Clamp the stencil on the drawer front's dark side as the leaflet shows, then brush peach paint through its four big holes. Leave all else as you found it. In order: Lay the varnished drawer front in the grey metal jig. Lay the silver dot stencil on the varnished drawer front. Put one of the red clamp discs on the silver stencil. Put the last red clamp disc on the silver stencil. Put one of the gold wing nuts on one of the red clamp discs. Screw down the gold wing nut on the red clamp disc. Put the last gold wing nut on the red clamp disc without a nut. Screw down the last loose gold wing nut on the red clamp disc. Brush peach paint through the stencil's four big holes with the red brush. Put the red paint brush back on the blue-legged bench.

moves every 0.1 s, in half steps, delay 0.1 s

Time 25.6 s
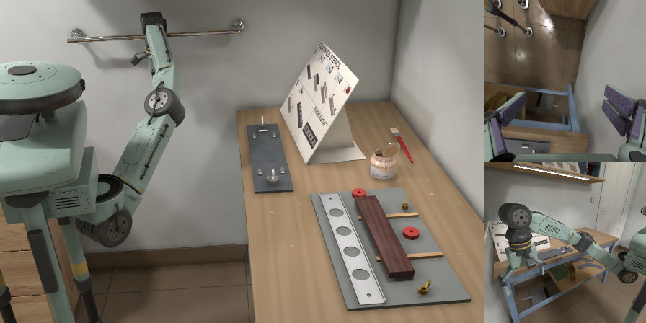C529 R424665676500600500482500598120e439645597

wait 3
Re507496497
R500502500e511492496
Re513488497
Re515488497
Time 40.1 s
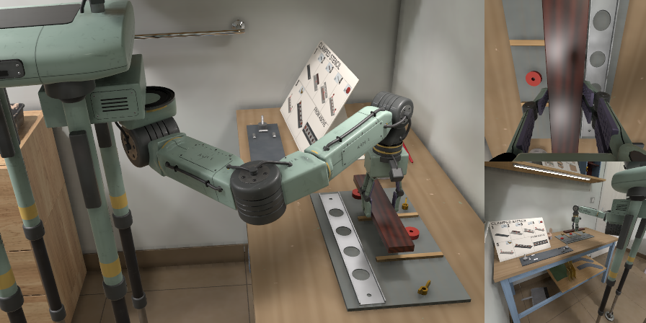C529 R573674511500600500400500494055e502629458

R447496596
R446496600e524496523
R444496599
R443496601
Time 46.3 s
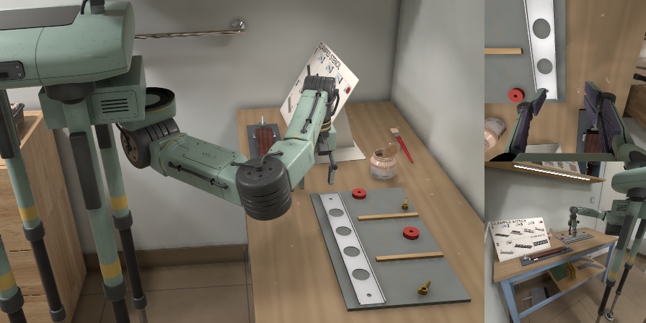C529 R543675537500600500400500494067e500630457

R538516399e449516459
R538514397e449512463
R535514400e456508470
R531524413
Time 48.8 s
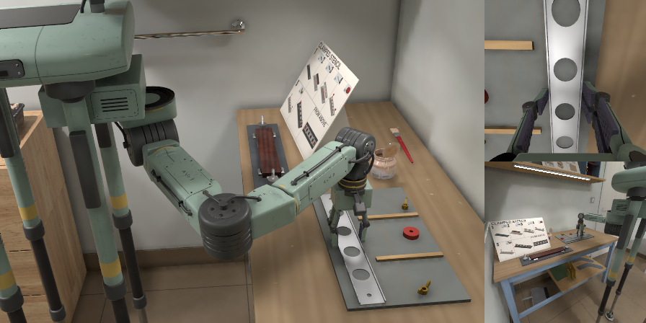C529 R556693504500600500400500493056e486640447

hold
hold
R500496500
R500486500
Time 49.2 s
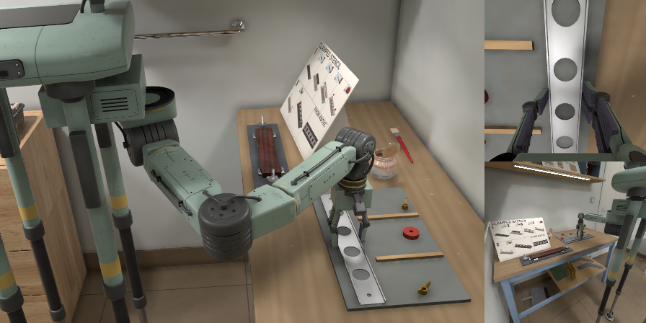C529 R556693504500600500400500493056e486640447

R500470500
R500446500
R500430500e503460499
R500438500e503464499
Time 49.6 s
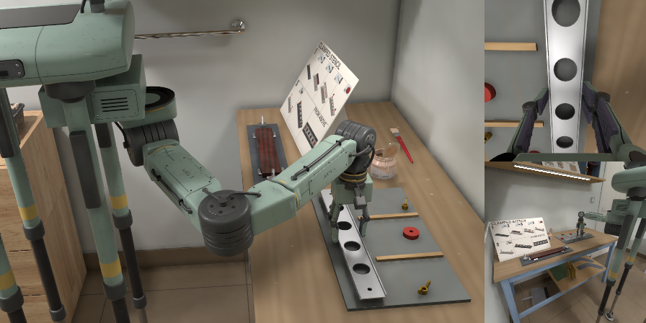C529 R556684504500600500400500493056e487635447

R500458500
R500480500e498472499
R500494500500500500500e498480499
Re498492499
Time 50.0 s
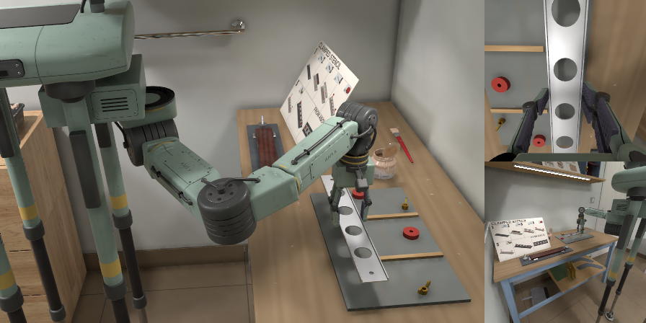C529 R555677504500600500400500493056e487630447

hold
R499500502
R495498515
R486496535
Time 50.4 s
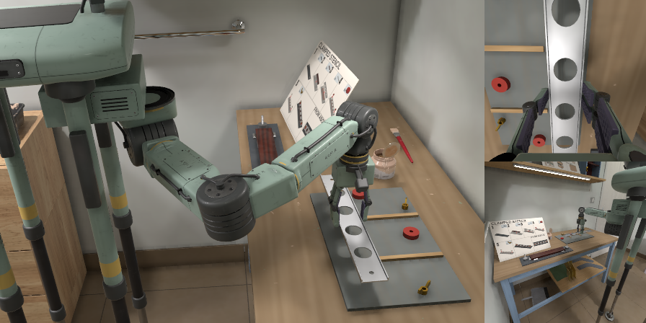C529 R555677504500600500400500493056e487630447

R475496565
R468494591e536492523
R463494606e544484530
R460494607e549486536
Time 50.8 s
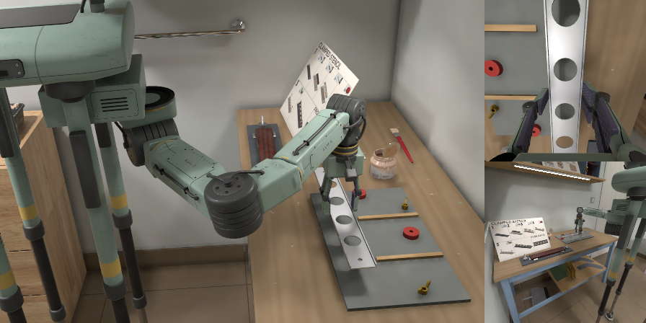C529 R550676520500600499400500494056e494628452

R460496607502502501500e551490541
R460494609
R459494611
R460494607
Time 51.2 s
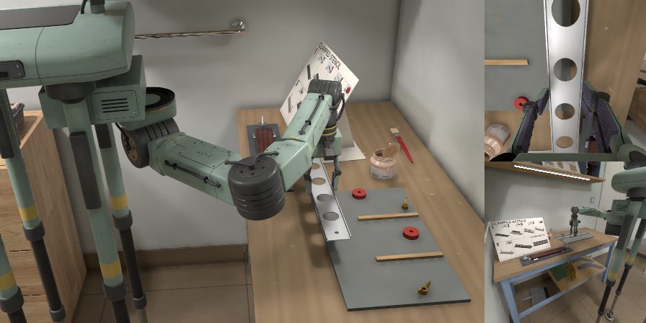C529 R541675542500600500400500495056e506626462

R462494608e560484572
R460494609e558478582
R460494609e556482588
R460494607502500501500e551490590
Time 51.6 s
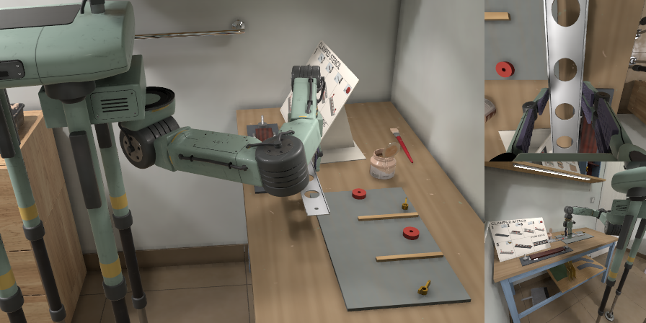C529 R533674565500600499400500495056e518623479

R462494609e548490599
R462494608e540486603
R460494607e534486603
R461494605502500501500e527490605
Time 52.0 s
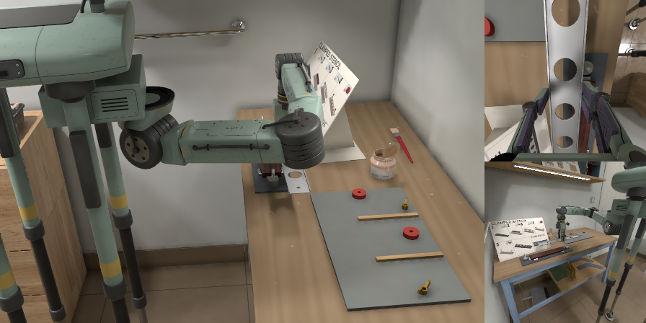C529 R525673588500600499400500495056e527620501

R460494609e520490611
R461496605e512490610
R464500597e506494598
R471510583e502504585
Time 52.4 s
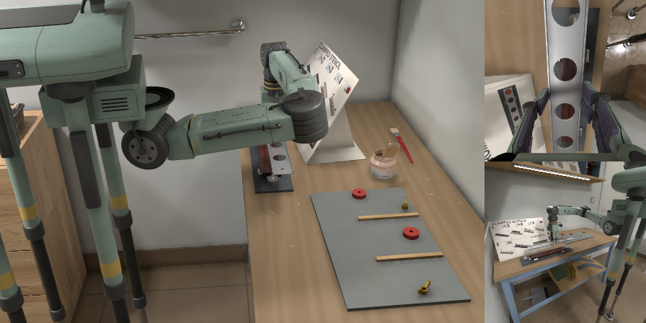C529 R516673610499600499400499495056e530618524

R482524551e501512551
R493532519e502516520
R502522501502502501500
hold
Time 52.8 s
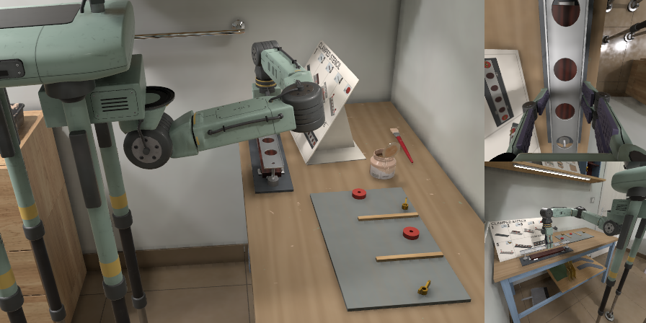C529 R513678620500600500400500495056e530620531

R500498500500500500500
hold
hold
R501502498
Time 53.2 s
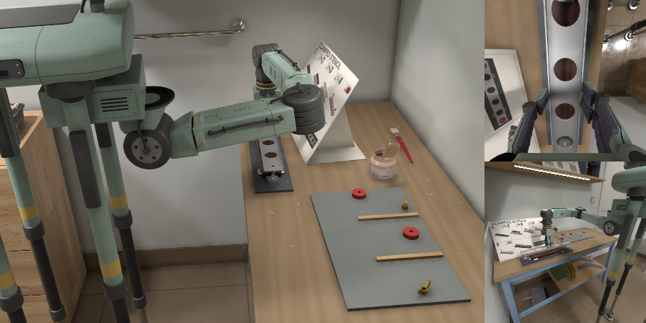C529 R513678620499600500400499496056e530620531

R499506497498500499500
R498510499
R498512499
R500512500
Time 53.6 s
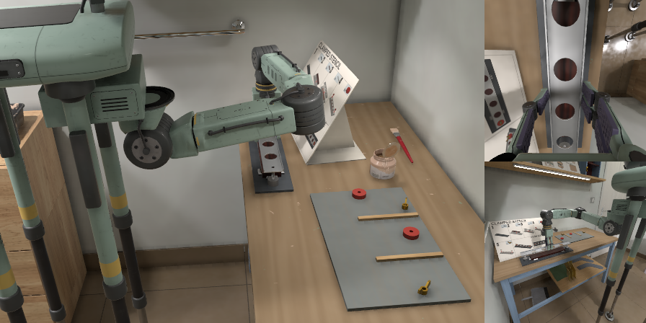C529 R512680619500600499400500496056e531621531

R500510500
R500506500
hold
hold
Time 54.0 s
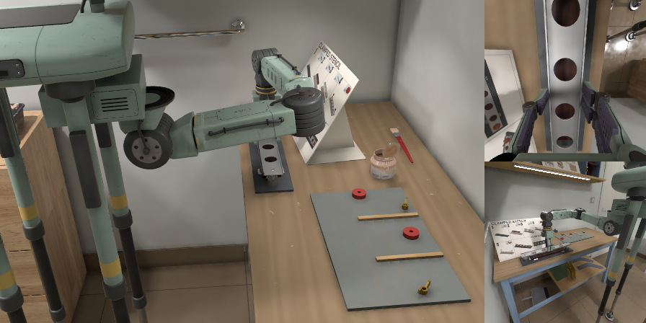C529 R513682619500600499400500496056e531622531

hold
R500510500
R500524500
R500530500
R500528500
